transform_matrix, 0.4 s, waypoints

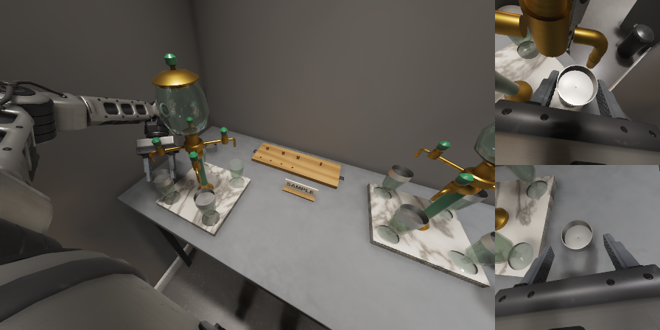R 495 -548 56, 72 16 -67, 22 -98 0, 80. L 322 428 131, -60 -44 -67, -58 81 0, 59. Base. Head 25 43. Camera 115 35 510, 66 31 -68, 42 -91 0
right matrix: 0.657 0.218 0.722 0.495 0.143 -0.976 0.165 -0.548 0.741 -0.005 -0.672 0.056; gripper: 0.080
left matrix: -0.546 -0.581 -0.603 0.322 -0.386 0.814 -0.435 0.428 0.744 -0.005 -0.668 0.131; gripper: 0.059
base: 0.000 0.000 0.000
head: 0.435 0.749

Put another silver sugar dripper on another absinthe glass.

right matrix: 0.657 0.218 0.722 0.495 0.143 -0.976 0.165 -0.549 0.740 -0.005 -0.672 0.056
left matrix: -0.548 -0.580 -0.603 0.322 -0.386 0.815 -0.433 0.428 0.742 -0.005 -0.670 0.131; gripper: 0.086
